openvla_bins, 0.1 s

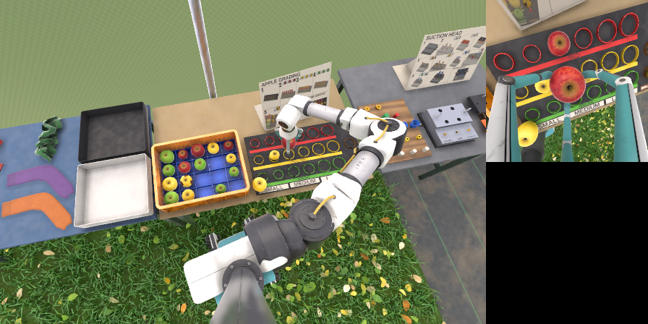R 238 -101 1225, 19 27 94, 81 50 -30, 68, tips 0 -40 198, 35 21 199, -34 20 199. Base. Camera 1254, 0 -36 -93

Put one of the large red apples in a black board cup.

145 120 133 126 123 119 77 128 128 128 128 128 128 128 128 128 128 128 128
